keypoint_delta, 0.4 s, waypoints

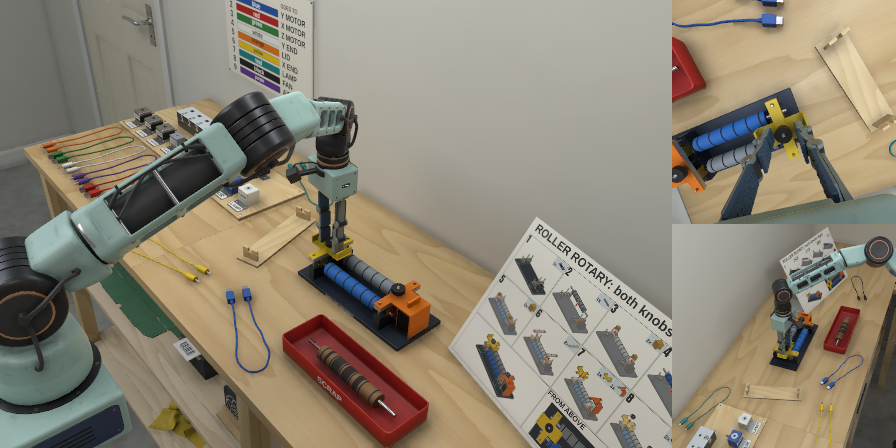R 6 793 1125, 0 100 0, -56 0 83, 37. Base. Camera 888, 1 56 83, 100 -2 0

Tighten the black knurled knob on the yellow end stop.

R500500500480500531521500470 B500500500
